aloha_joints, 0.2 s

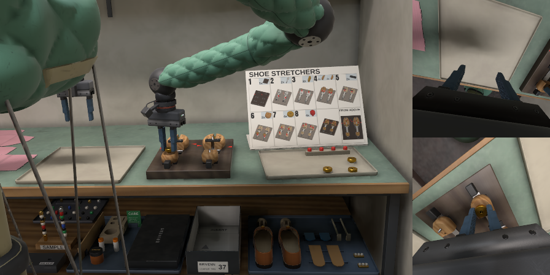R joints 64 26 -101 97 62 -72 -101, 654 12 84, 0 -1 -100, 1 100 -1, 25. L joints 46 60 -72 114 62 -79 70, 626 326 173, 0 0 -100, 30 -95 0, 70. Torso joints 945. Base. Camera -509 -623 507, 88 38 -29, 38 -92 -5
[0.810, 1.047, -1.263, 1.985, 1.082, -1.384, 1.229, 0.64, 1.116, 0.448, -1.766, 1.702, 1.082, -1.261, -1.761, 0.23, 0.945, 0.000, 0.000, 0.000]

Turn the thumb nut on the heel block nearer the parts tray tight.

[0.809, 1.046, -1.263, 1.984, 1.081, -1.384, 1.229, 0.64, 1.049, 0.461, -1.678, 1.701, 1.043, -1.308, -1.304, 0.00, 0.945, 0.000, 0.000, 0.000]
